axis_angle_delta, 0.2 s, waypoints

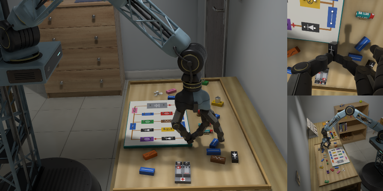R 730 -406 80, 0 0 -100, 100 3 0, 1, tips 0 -18 175, 30 94 176, 0 7 175, -30 94 176. Base. Camera 578 -1379 708, -1 90 -43, 100 -2 -6

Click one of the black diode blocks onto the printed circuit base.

position: -3.0 2.9 0.1; rotation: 0.00 0.00 1.00 22.0; gripper: 0.0; thumb: 0.0 0.8 -0.3; index: 0.0 0.0 0.0; middle: 0.0 -1.1 -0.5; ring: 0.0 0.0 0.0
base: 0.0 0.0 0.0
